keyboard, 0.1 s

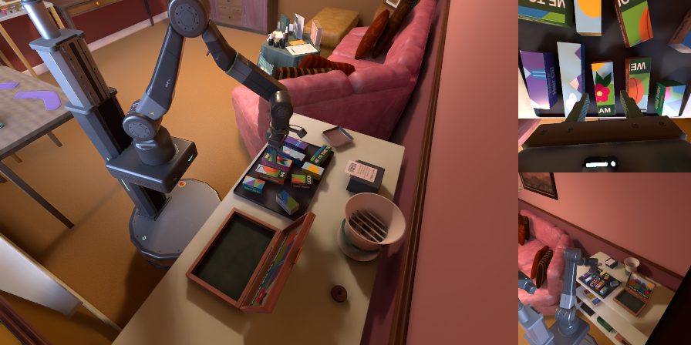R 70 701 700, 0 100 0, -40 -1 -92, 57. Base. Camera 768, 0 76 65, 100 0 0

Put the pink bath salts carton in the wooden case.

> f6
